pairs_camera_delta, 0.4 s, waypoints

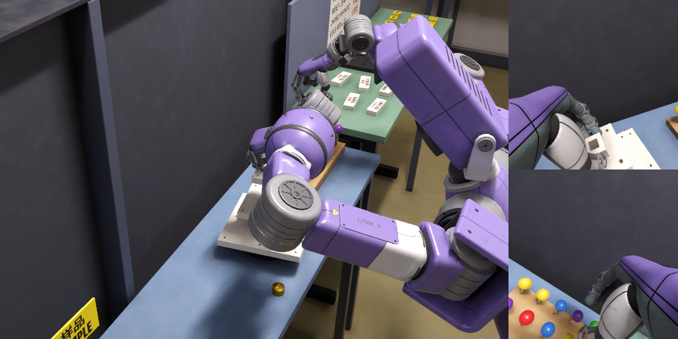R 145 -180 1651, -2 83 55, -90 -26 36, 28, tips 15 25 124, 24 68 125, 6 68 125, -10 40 66. L 38 -10 1392, 6 66 75, 95 19 -25, 21, tips 15 -30 124, 23 -66 125, 6 -66 125, -10 -43 55. Camera 980, 2 -83 -55

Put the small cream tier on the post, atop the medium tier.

R: position x=+0 y=+0 z=+0 grip=+1 thumb thumb_x=+0 thumb_y=+0 thumb_z=+0 index index_x=+0 index_y=+0 index_z=+0 middle middle_x=+0 middle_y=+0 middle_z=+0 ring ring_x=+0 ring_y=+0 ring_z=+0 | L: position x=+0 y=+8 z=+6 rotation rx=+0.1 ry=+0.0 rz=+0.0 grip=-15 thumb thumb_x=+1 thumb_y=-16 thumb_z=-5 index index_x=-1 index_y=+8 index_z=-2 middle middle_x=-1 middle_y=+9 middle_z=-3 ring ring_x=+0 ring_y=+0 ring_z=+0
